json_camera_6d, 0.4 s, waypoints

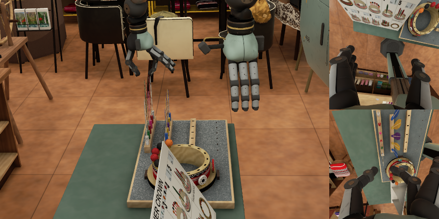R -73 -135 1646, 10 89 44, 99 -5 -12, 28, tips 0 -24 145, 23 103 129, 0 22 147, -23 102 129. L 178 -45 1111, 5 89 45, -5 -45 89, 126, tips 0 76 145, 23 -74 147, 0 -74 147, -23 -74 147. Base. Camera 1727, -5 -89 -45
{"right": {"position": [-0.073, -0.135, 1.646], "rotation": [0.084, -0.448, 0.890, 0.991, -0.052, -0.120], "gripper": 0.028, "thumb": [0.000, -0.024, 0.145], "index": [0.023, 0.103, 0.129], "middle": [0.000, 0.022, 0.147], "ring": [-0.023, 0.102, 0.129]}, "left": {"position": [0.178, -0.045, 1.111], "rotation": [-0.998, 0.067, -0.020, -0.048, -0.449, 0.892], "gripper": 0.126, "thumb": [0.000, 0.076, 0.145], "index": [0.023, -0.074, 0.147], "middle": [0.000, -0.074, 0.147], "ring": [-0.023, -0.074, 0.147]}, "base": [0.000, 0.000, 0.000]}

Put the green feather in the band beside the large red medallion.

{"right": {"position": [-0.074, -0.121, 1.654], "rotation": [0.083, -0.448, 0.890, 0.991, -0.054, -0.120], "gripper": 0.023, "thumb": [0.000, -0.020, 0.145], "index": [0.023, 0.102, 0.129], "middle": [0.000, 0.018, 0.147], "ring": [-0.023, 0.102, 0.129]}, "left": {"position": [0.177, -0.046, 1.111], "rotation": [-0.998, 0.067, -0.020, -0.048, -0.449, 0.892], "gripper": 0.126, "thumb": [0.000, 0.076, 0.145], "index": [0.023, -0.074, 0.147], "middle": [0.000, -0.074, 0.147], "ring": [-0.023, -0.074, 0.147]}, "base": [0.000, 0.000, 0.000]}
